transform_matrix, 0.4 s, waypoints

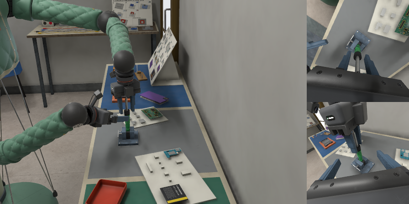R 699 -300 146, 54 75 -37, 81 -58 0, 110. L 741 -242 140, 0 0 -100, 88 47 0, 41. Base. Camera 902 -1485 743, -4 91 -42, 100 3 -2
right matrix: 0.215 0.813 0.542 0.699 0.305 -0.583 0.753 -0.300 0.928 0.003 -0.373 0.146; gripper: 0.110
left matrix: -0.471 0.882 0.000 0.741 0.882 0.471 0.000 -0.242 0.000 0.000 -1.000 0.140; gripper: 0.041
base: 0.000 0.000 0.000

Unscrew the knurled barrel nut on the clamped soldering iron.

right matrix: 0.215 0.813 0.542 0.699 0.306 -0.583 0.753 -0.300 0.927 0.004 -0.374 0.146
left matrix: -0.765 0.644 -0.002 0.742 0.644 0.765 0.001 -0.245 0.003 0.000 -1.000 0.140; gripper: 0.001
